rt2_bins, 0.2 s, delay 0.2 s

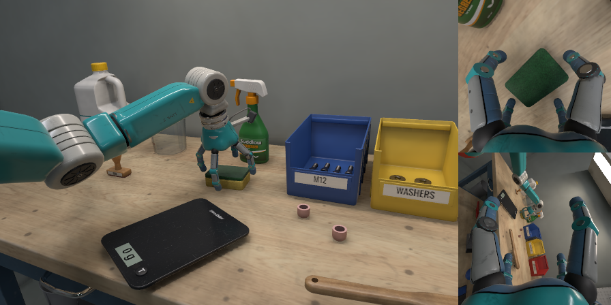R 362 -77 1192, -7 99 -7, 92 10 38, 126, tips 0 -73 123, 72 0 123, 0 72 123, -72 0 123. L 486 655 939, 20 17 -97, 76 -65 5, 111, tips 0 63 123, 62 0 123, 0 -62 123, -62 0 123. Camera 273 -27 1253, 29 89 -36, 94 -33 -6

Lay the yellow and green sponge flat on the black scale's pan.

0 128 128 128 128 128 128 0 128 128 128 128 128 128 128 128 128 128 128 128 128 128 128 128 128 128 47 128 130 128 130 128 127 128 125 128 126 128 127
